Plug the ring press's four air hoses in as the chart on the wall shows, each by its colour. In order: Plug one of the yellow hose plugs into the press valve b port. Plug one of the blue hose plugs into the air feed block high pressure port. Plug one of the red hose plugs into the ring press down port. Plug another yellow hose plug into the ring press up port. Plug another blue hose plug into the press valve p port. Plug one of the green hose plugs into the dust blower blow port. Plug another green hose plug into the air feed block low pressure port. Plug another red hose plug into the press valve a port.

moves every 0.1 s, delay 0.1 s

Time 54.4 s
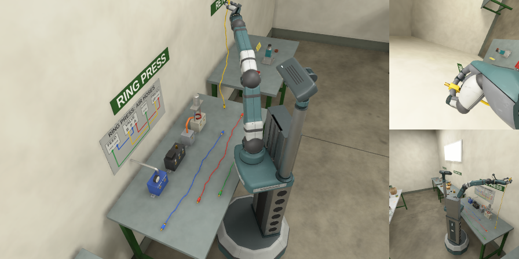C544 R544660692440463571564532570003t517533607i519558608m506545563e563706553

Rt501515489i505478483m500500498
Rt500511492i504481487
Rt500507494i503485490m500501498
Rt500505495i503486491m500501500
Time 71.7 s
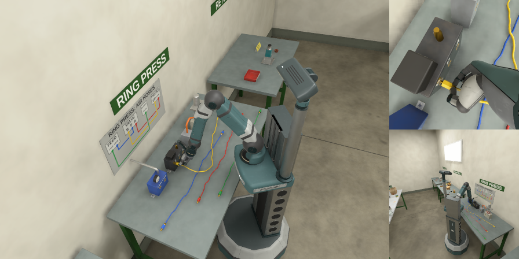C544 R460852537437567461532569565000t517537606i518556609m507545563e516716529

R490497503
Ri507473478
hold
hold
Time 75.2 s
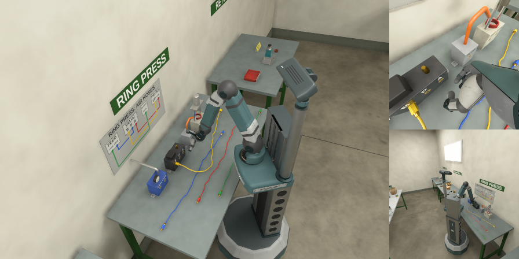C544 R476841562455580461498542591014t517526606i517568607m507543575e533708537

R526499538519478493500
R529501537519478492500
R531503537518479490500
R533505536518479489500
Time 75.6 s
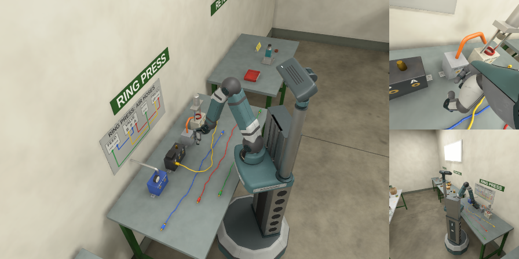C544 R486841578474593473471519594014t517526606i517568607m507543575e537707542

R534506535518480488500
R536507534518480487500
R537508533518481485500
R539510532517481484500
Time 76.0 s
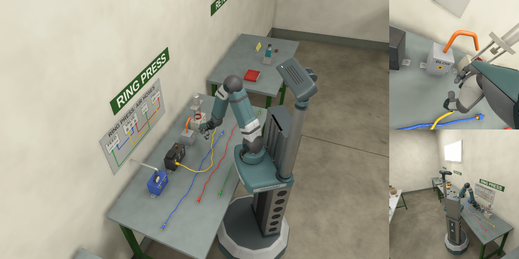C544 R500844593495600494447503585014t517526606i517568607m507543575e540709548

R540511531517482483500
R541513530517482482500
R542513530516483481500
R543514529515484481500
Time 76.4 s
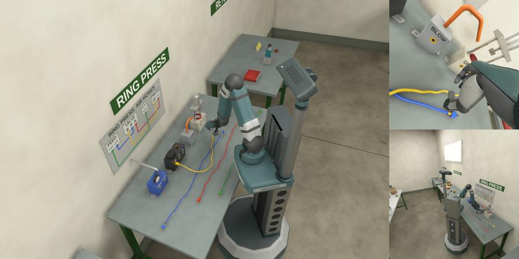C544 R516849607516597520427498568014t517526606i517568607m507543575e543712557

R541514526514485481500
R535512521511488483500
R527509516508491487500
R516505509505495492500
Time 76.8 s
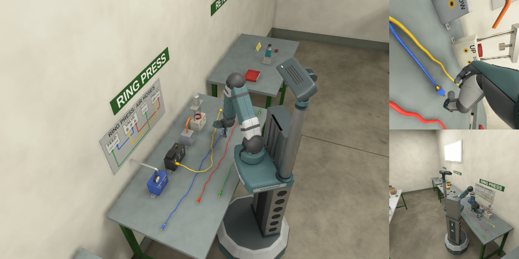C544 R531854618532585541416506553014t517526606i517568607m507543575e546718567

hold
R502500501
hold
hold
hold
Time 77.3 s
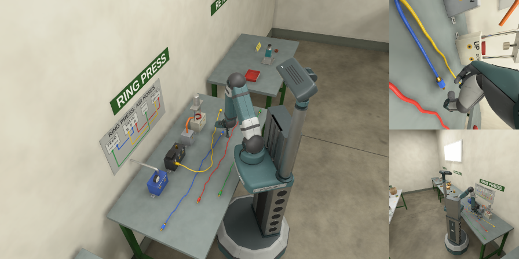C544 R534854620535582545414509551014t517526606i517568607m507543575e547720570

R498509498500499500500
R496517496
R496519498500499500500
R498516500501499500500
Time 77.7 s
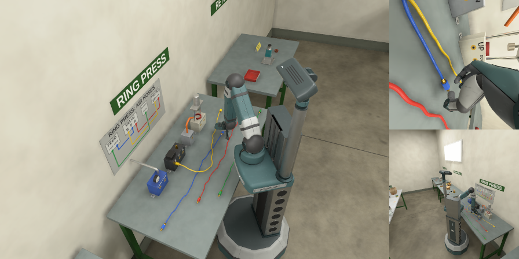C544 R533859619534582545414509550014t517526606i517568607m507543575e546723573

R500513500
R500511500500500500500
R500507501
hold
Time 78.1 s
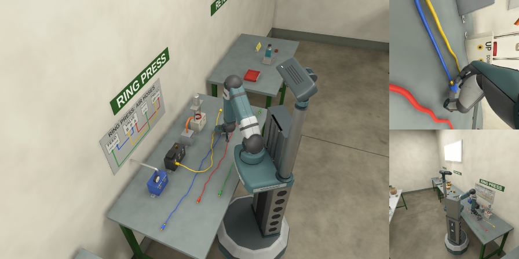C544 R533864620534582546414508550014t517526606i517567607m507543575e544728577

hold
Rt500504500i500496501
hold
Rt500504500i500496501
Ri500496501
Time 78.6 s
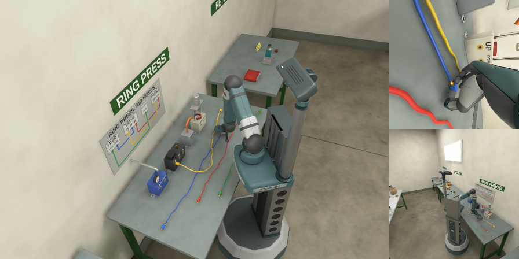C544 R533864620534582546414508550010t517529606i518565607m507543575e544728578

Rt500502500i500496501
Rt500502500i500496501
Rt500498500i500499500
Rt501509495i502491495m500500498
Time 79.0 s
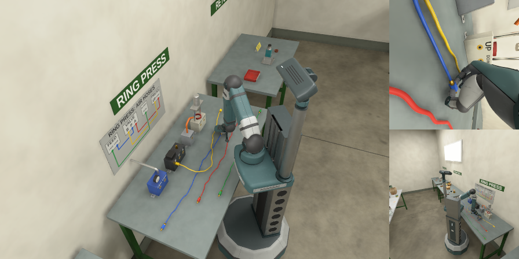C544 R533864620534582546414508550006t517532607i518562608m507543575e544728578

Rt503519489i504482489m500500497
Rt504525484i505478484m500500497
Ri505478485m500500497
Rt502524485i505477485m500500497
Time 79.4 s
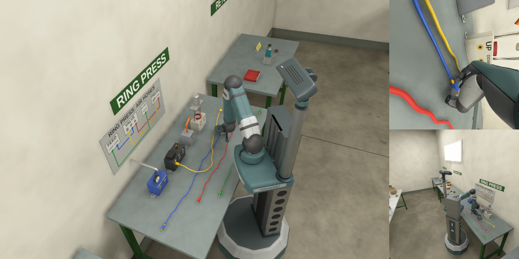C544 R533864620534582546414508550002t519534605i518560606m507543572e544728578

Rm500500497
Ri505476484m500500497
Rm500500497
hold
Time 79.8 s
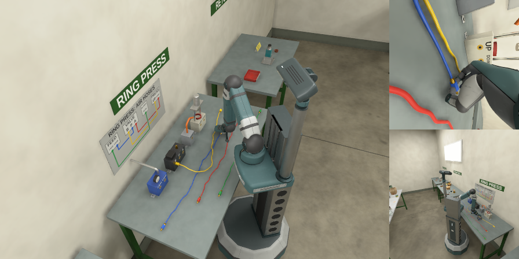C544 R533864620534582546414508550001t519535605i518560607m507543568e544728578

Ri505476483m500500497
hold
hold
R501490500m500501498
R502477500
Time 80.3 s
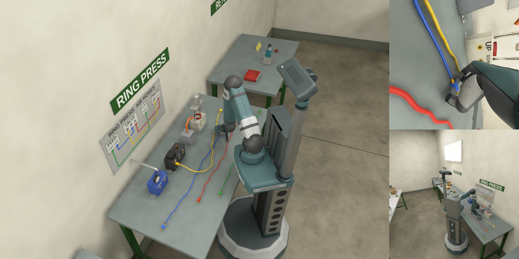C544 R533864620534582546414508550001t519535605i518560607m507544564e544728578

R503464499499500499500t501521486i505477483m500501499
R504457497496500498500t500518489i504480486m500501498
R504451496494500498500t499514491i503483489
R506446494492501497500t499510494i502487492
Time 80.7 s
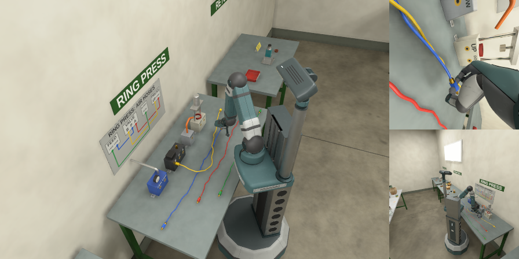C544 R534849619536583543414512549002t519535605i519560607m507545562e548716566

R507444493491501497500t500513493i503484490
R507443493490501497500t501516491i504482488m500500501
R507443493490501496500t502519489i505480486
R508443493490501496500t502521487i505478484
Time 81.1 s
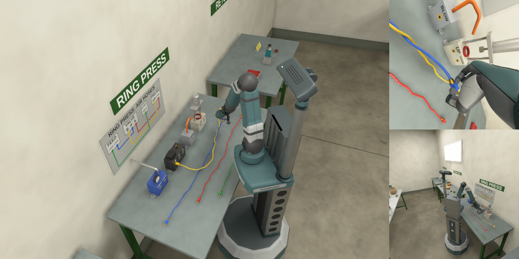C544 R536826615540586533415521548003t518535605i518559607m507545561e557702542

R508443492490501496500t502524485i505476482
R508444492490501496500
R508444491489501496500
R509444491489501496500t502523485i505476481
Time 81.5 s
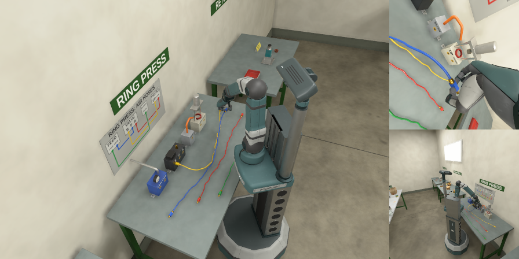C544 R540803611545587521417532545002t518535605i519559608m507545562e564698522

R510444491489501497500
R509444491489501497500
R507445489489500497500
R502447486489498497500
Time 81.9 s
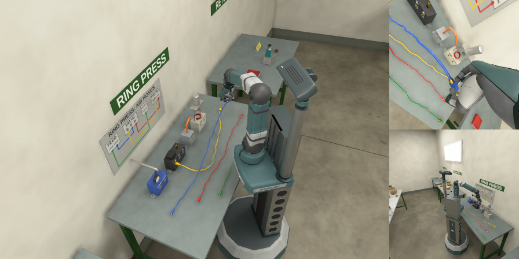C544 R543780607549587508419543540002t519535605i519559607m507545562e567698513

R489455479490492496500
R474466472491487497500
R462482468494482497500
R455495467496479498500
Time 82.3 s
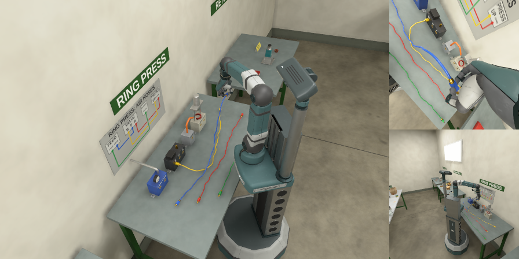C544 R538763597553585504417551524002t519535605i519559607m507545562e569698510

R451502466497478498500
R449505466498477499500
R448506465499477499500
R450507464499477499500
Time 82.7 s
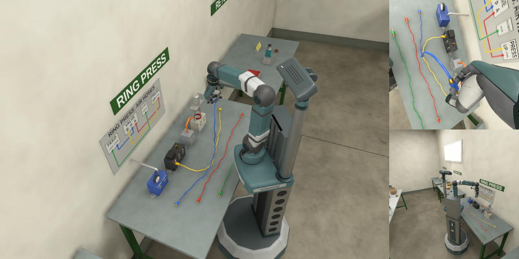C544 R520763583552584519416553495002t519535605i519559607m507545562e572698509

R453509461499478499500
R457511457499478499500
R462514452500478500500
R468517449501477500500
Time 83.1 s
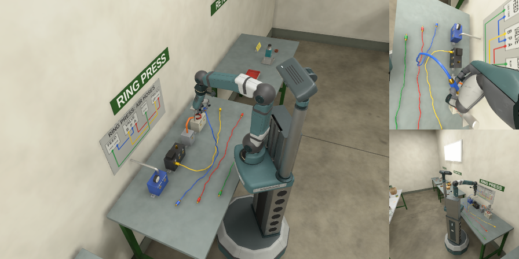C544 R503767568545583533422555469002t519535605i519559607m507545562e572698512

R475520446501478501500
R480522445501478501500
R482522444501478502500
R483522444501478502500
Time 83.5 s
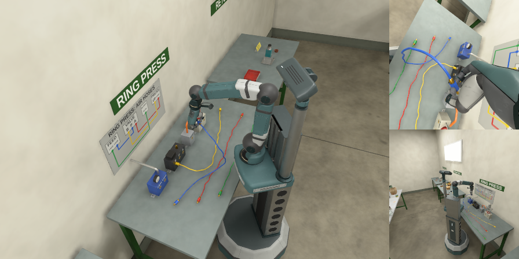C544 R494775548531583546435554447002t519535605i519559607m507545562e576699513

R484523443501478502500
R484524444500478502500
R484525445500479503500
R484528447500481504500
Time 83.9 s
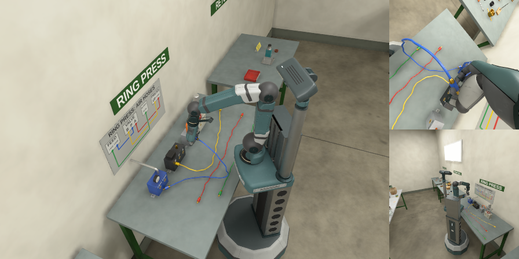C544 R488784527513583554453554430002t519535605i519559607m507545562e577699516

R484534452500483505500
R483540458500485506500
R482546465499488507500
R482550471499491508500
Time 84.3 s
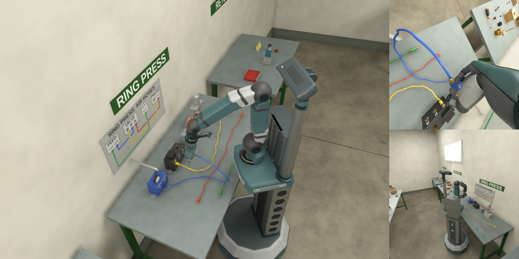C544 R481798510495583555467551421002t519535605i519559607m507545562e569698517

R482552476499493508500
R481552479498494509500
R477551482498496510500
R473549484498497510500
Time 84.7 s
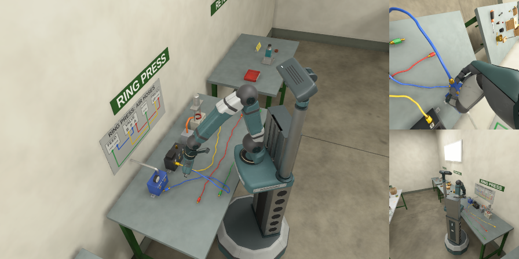C544 R473818502481583553469546417002t519535605i519559607m507545562e553699514

R468546486497499510500t502523486i506476480
R463543487497500510500
R460539490497501510500
R460536492497502510500
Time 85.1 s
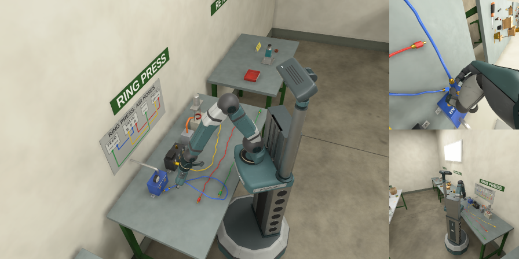C544 R459836496470581550464539415002t519535605i518559607m507545562e532706508

R466529494497502509500
R474522495498502507500
R485513496
R494506497499500502500
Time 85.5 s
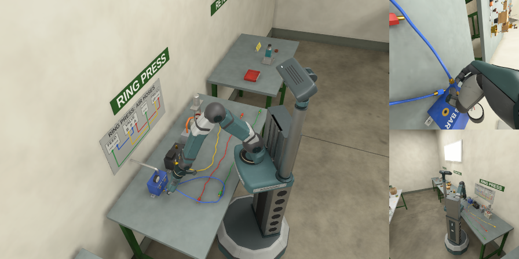C544 R446847494464580548458532415002t519535605i518559607m507545562e516716504

R499501498t501521488i506477481
Rt501517491i505480484m500500499
Rt500514493i504483487m500501498
Rt499510496i503486490
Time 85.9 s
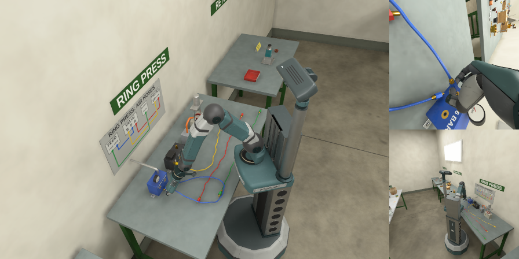C544 R445848493463580547458531415002t518535605i518559607m507545561e514717504

Rt499508497i503487491m499500500
Rm500499501
hold
hold
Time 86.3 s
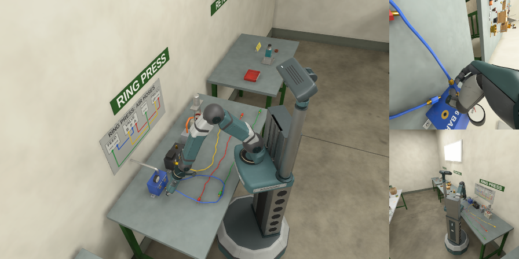C544 R445848493463580547458531415004t518533606i518559607m506545561e514717504

R509501505501500499500
R518503511
R525504515502500499500
R525505516502500499500
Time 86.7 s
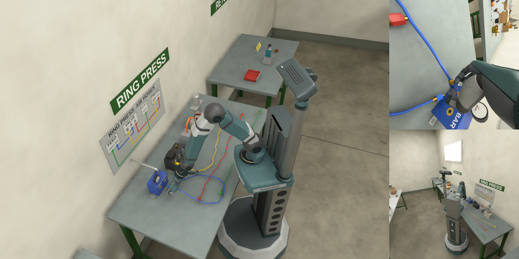C544 R450848496463579548458532415004t518533606i518559607m507545561e515716505

R515508514502500498500
R503510510t500512495i503487491m500500501
R498508506501500499500t500510496i503488492
hold
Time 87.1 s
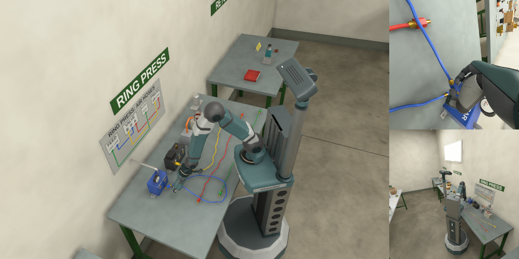C544 R455852501465579550459535416004t518533606i518559607m507545562e515716506

hold
R500499500i495491493
Rt503510495i494492494
hold
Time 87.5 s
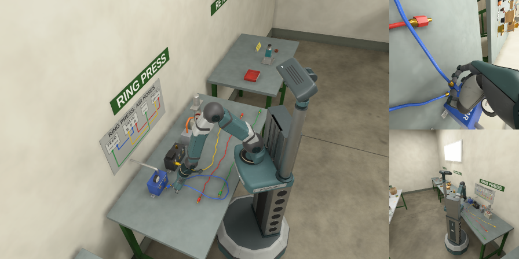C544 R455852502465579551459535416003t516533606i521559607m507545562e514717506

Ri502488492
hold
hold
Rt503510496i494490494
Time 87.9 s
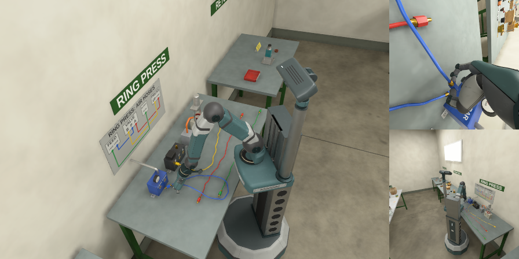C544 R455852502465579551459535416002t516534606i528557606m507545562e514717507

hold
hold
hold
hold
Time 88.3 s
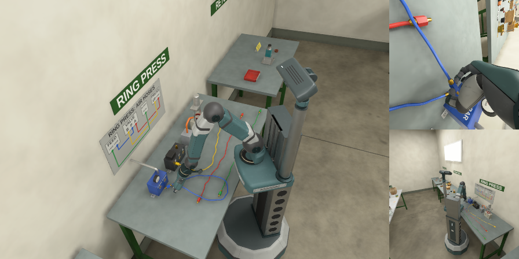C544 R455852502465579551459535416003t519533607i520559607m507545562e514717507

hold
R499500500500500496500
R498501501501501492500
R497501502501502488500
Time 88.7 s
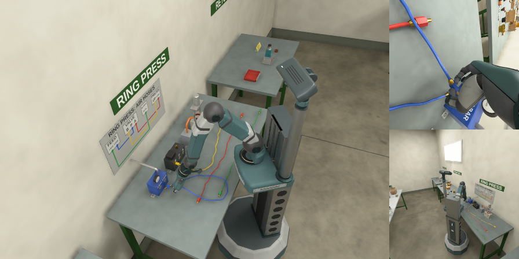C544 R455852502468580551460537416004t519533607i520558607m507545562e514717507

R496501502501502486500
R497500502501502487500
R498501501501501489500
hold
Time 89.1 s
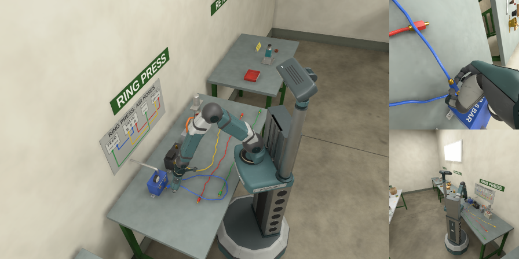C544 R454853503484583554465546418004t519533607i520558607m507545562e513718507

R499500500500500498500
hold
hold
hold
R492500505501500499500
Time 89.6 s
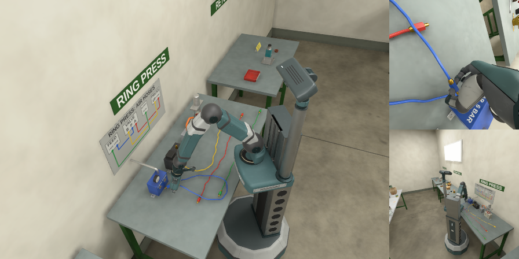C544 R454853503487583554466548419004t519533607i520558607m507545562e512719507

R483500509501499499500t502511494
R479501511502498499500
R481501510
R488500507501499499500
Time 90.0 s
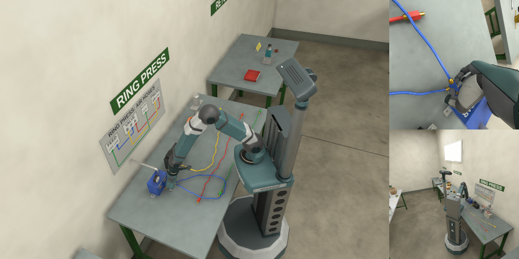C544 R447853506487582556468550419004t520533606i520558607m507545562e509721508

hold
R499499501
R500499500
hold
hold
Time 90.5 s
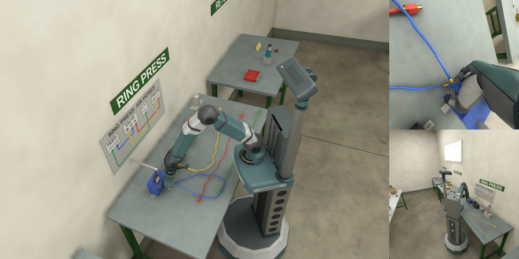C544 R445853507487582556469550419004t520533606i520558607m507545562e507722509

R498500500
R497500501
R495500502
R495500502
R495500502
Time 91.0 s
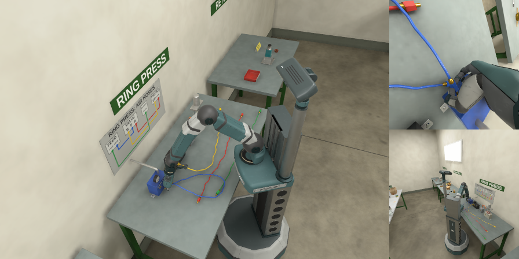C544 R444853507487582556469550419004t520533606i520558607m507545562e507723509

R496500502t500511494i501490494
R496500502
R496500502
R496499501500500500500
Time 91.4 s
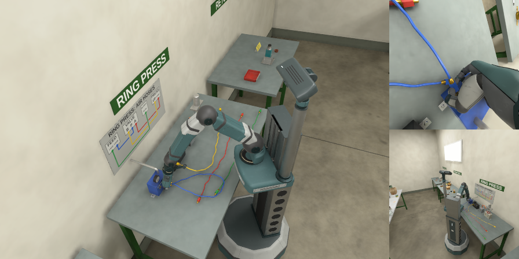C544 R442853508487582556469551419003t520533606i519558607m507545562e506723509

R497499501
R498500502
R498500502501499499500
Rt500514493i502487492
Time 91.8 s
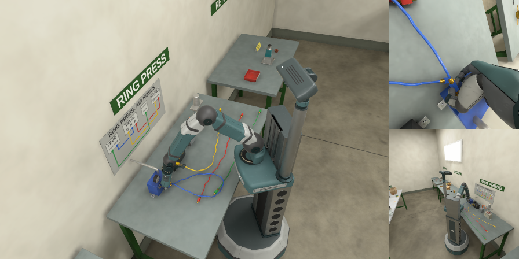C544 R441853509487582556469551420003t520534606i519559607m507545562e506724509

R498499501500499500500t501516492i503485491
Rt501519489i502482488
Rt501522487i500481486
Rt502523486i504478484
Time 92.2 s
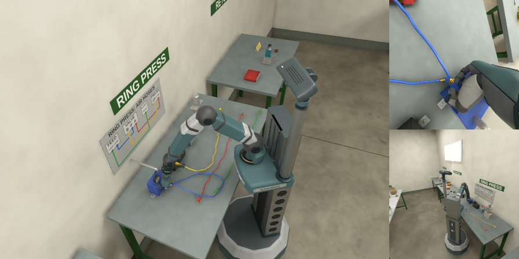C544 R441853509487581557471551419003t519534605i519559607m507545562e505724509

Rt502524485i505477483
hold
Ri505477482
hold
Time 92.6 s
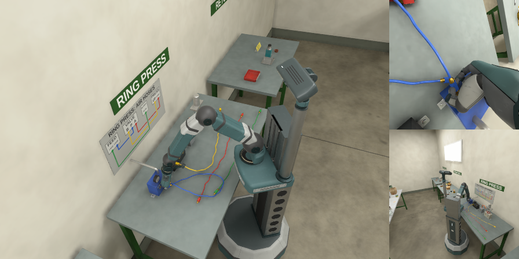C544 R441853509487581557471551419002t520535605i519559607m507545562e505724509

R498499501500499500500
R497499502501497499500
R496499502
R494499502
R495499501
